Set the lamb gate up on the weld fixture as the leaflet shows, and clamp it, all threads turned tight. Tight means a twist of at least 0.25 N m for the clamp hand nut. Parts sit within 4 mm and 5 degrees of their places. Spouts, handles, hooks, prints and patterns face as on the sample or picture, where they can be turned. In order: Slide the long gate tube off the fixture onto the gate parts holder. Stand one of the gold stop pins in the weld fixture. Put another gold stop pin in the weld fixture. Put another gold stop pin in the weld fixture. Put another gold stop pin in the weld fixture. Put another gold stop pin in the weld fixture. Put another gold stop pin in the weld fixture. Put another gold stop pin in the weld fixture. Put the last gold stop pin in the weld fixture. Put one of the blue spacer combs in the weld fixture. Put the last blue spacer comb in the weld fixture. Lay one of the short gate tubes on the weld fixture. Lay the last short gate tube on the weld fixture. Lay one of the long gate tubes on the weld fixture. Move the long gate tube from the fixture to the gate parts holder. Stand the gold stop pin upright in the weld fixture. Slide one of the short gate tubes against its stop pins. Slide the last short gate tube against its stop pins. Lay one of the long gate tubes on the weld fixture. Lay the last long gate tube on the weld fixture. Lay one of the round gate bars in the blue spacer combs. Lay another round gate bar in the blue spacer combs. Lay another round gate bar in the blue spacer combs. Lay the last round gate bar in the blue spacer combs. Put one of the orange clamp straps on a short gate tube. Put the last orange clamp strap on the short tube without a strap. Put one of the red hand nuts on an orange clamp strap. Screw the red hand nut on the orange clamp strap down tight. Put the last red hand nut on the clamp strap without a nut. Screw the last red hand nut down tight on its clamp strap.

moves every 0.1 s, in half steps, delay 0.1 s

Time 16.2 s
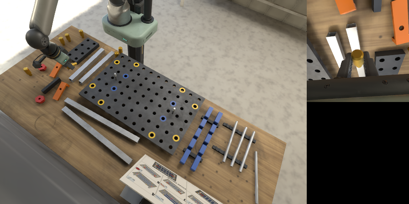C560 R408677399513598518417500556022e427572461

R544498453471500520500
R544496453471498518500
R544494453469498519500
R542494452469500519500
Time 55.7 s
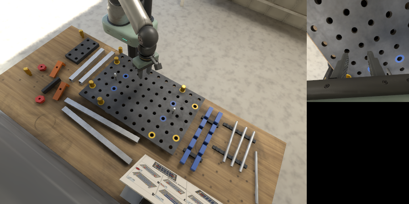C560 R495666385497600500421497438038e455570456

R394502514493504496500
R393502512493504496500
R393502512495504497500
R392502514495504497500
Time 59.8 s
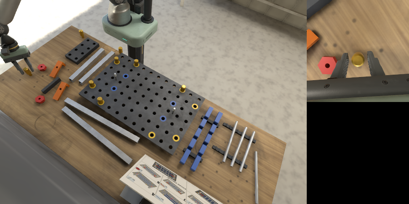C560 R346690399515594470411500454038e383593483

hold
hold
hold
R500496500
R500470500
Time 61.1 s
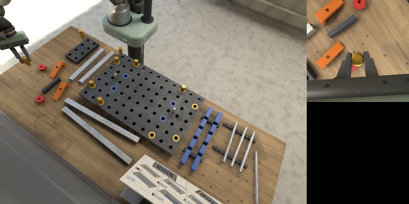C560 R364666396515594470411500454023e398575486

R608500478
R608500478
R608500478
R605498479
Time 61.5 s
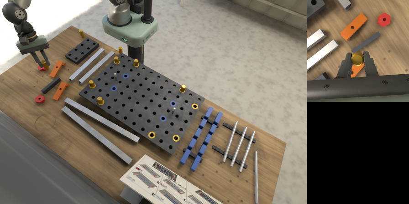C560 R388666391515594470411500454023e408569484

R605498479
R608500478
R608500478
R605498479
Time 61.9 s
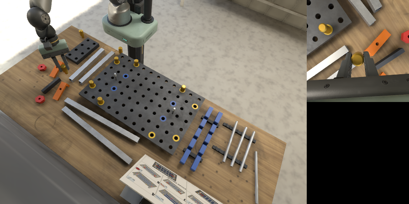C560 R412666386515594470411500454023e418565480

R605498479
R608500478
R608500478
R607498480
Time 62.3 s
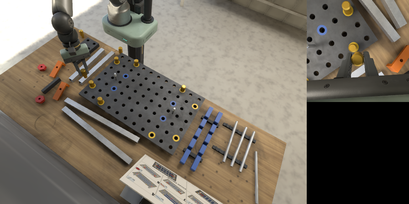C560 R436666381515594470411500454023e428563475

R605498479
R606500477
R608500478
R608500478
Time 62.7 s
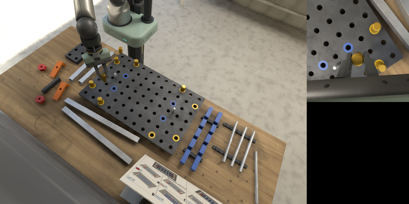C560 R459666376515594470411500454023e438563469

R606498477
R605498479
R605498479
R608500478
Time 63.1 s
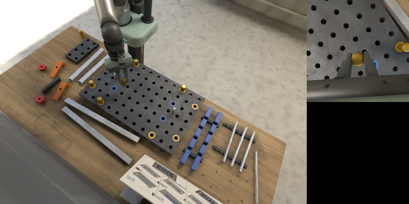C560 R483666371515594470411500454023e449566462

R608500478
R608498478
R605498479
R605500479
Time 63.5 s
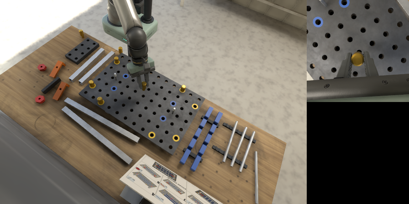C560 R507666366515594470411500454023e462571455

R608500478
R608500478
R607498480
R605498479
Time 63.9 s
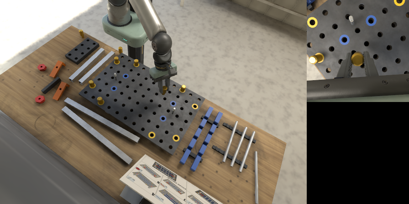C560 R531666361515594470411500454023e476580448

R608500478
R608500478
R603504479
R588518481
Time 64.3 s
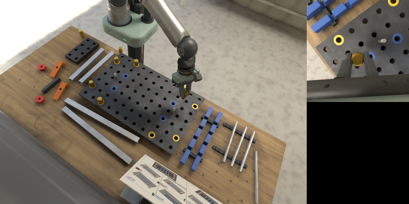C560 R555666357515594470411500454023e492595442

R569536485
R539550491
R513554495
R500534498499500498500
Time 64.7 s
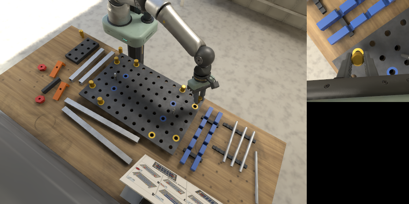C560 R567676354515594470411499454023e501607440

hold
hold
hold
R500508502
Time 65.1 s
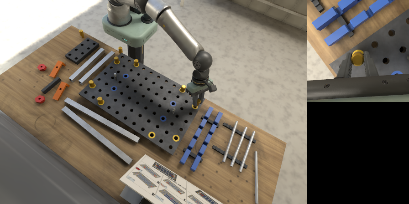C560 R567678354516594470411500454023e500607440

R497516503502500500500
R497520503
R500518502
R500520500
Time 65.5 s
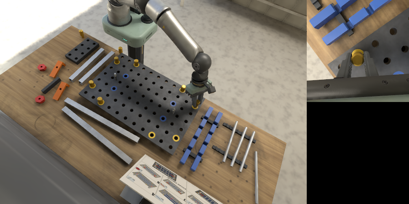C560 R567682354516594470411500454023e500608439

R500520500
R500512500
hold
hold
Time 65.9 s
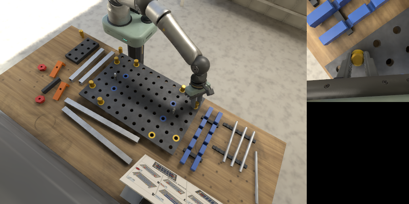C560 R567685354515594470411500454023e501609439

hold
R500500500500500500512
hold
R500496500
R497472505
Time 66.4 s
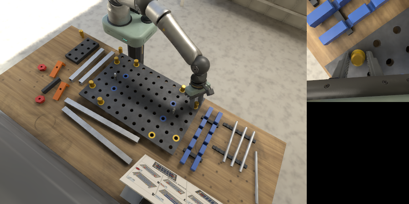C560 R567685354515594470411500454035e501609439

R491448512
R473444529506506499500
R453456544513510499504
R431474558515514497500e438420520
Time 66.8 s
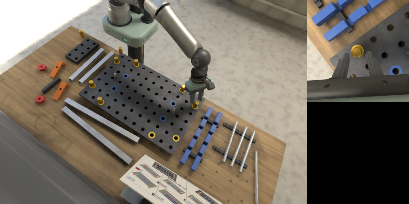C560 R563675359515595473410502457035e495597442

R419492567517516498500
R414500570517516498500
R415502573519516498500
R413500572519516498500
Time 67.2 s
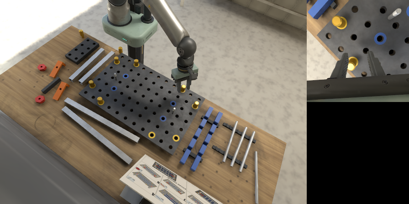C560 R545673374514597482406508468039e480580449

R414500570518516500500
R413500572518516500500
R413502572518518500500
R413502572518518500500
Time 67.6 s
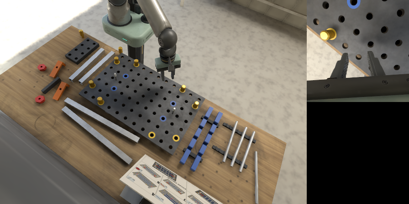C560 R526673390514599494402512482039e469569458

R415500573518516502500
R416500571518516502500
R416500571520516503500
R414500570520516503500
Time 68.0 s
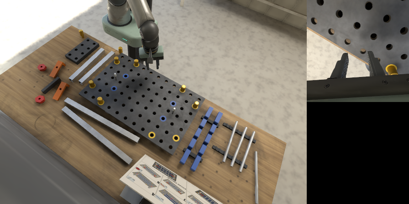C560 R507673406513599505401513497039e460562468

R411500572518516504500
R413498572518518504500
R416498571518518504500
R414500570517516506500
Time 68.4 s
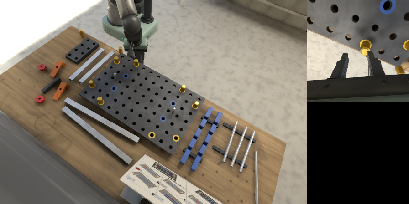C560 R488673422512598516401510511039e455557478

R414500570517514506500
R416500571519516506500
R421506566517516506500
R443522550513512505500
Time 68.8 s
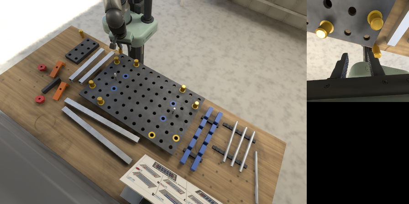C560 R469673437511596527403504524039e452554486

R469532536511508505500
R488524516
R495508503
hold
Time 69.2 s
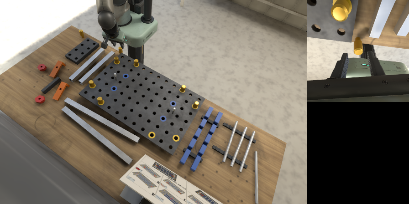C560 R463678444510594533404500529039e451554484

hold
hold
hold
R503518505500502500500
R506538512
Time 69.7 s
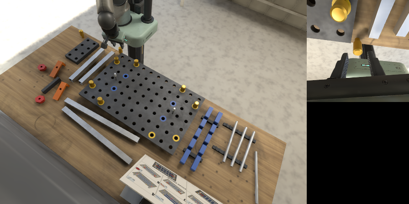C560 R463679444510594533405500530039e450555483

R505544513
R505540513
R503534513
R502528511
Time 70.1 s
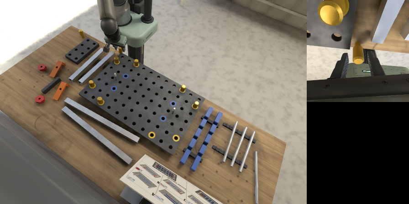C560 R464688447510594533405500530039e449557477

R503516507
R501506502
hold
R500500498500500500462
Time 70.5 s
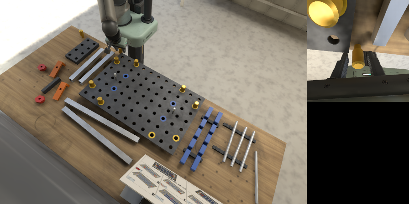C560 R465690448510594533405500530039e449558476

hold
hold
hold
R500494500
R500472500
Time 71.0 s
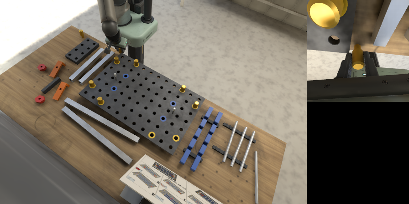C560 R465690448510594533405500530023e449558476

R497446497
R486430482500504500500
R471426465500506500500
R455442444500508500500
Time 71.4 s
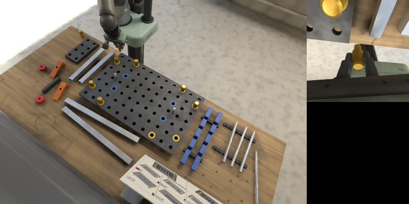C560 R462678445511594532405500532023e451554486

R444462432500508500500
R438476424502508500500
R438482422500508500500
R438484422500508500500
